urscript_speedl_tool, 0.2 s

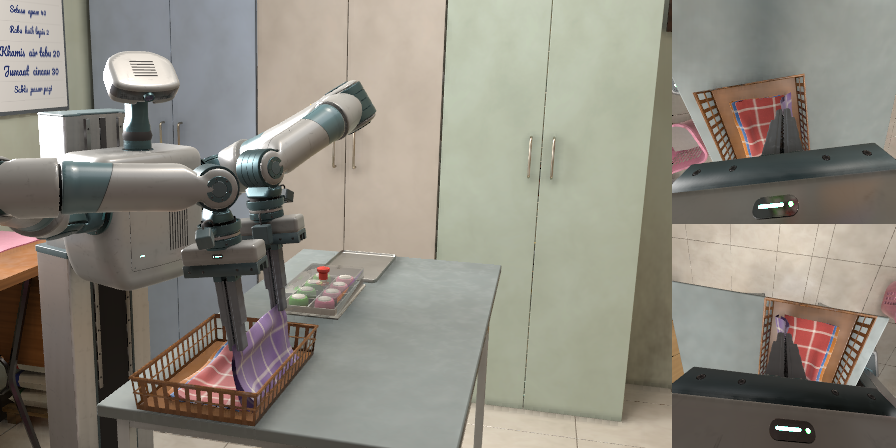R -154 454 1178, 14 99 -2, -96 14 26, 2. L -102 452 1378, 13 99 -6, 96 -14 -26, 2. Base. Camera 569, 0 21 98, 100 -2 0

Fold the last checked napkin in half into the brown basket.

speedl(in_tool([-0.001, 0.064, 0.024, 0.16, 0.01, 0.00]), a=5) # right
rq_move(248) # right
speedl(in_tool([0.002, -0.064, 0.023, -0.16, 0.00, 0.01]), a=5) # left
rq_move(248) # left
set_base([0.000, 0.000, 0.00])
